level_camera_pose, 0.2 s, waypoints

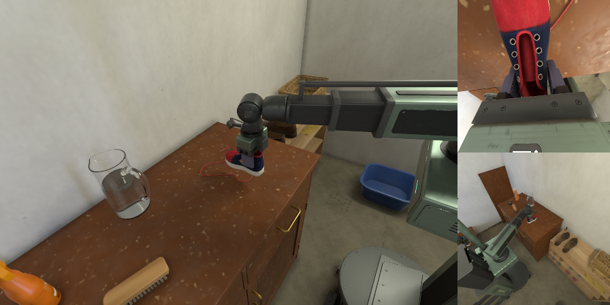R 34 457 551, 0 100 1, 63 -1 77, 46. Camera 724, -6 61 79, 99 10 0
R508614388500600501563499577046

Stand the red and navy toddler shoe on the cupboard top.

R501614377500600500563500577036
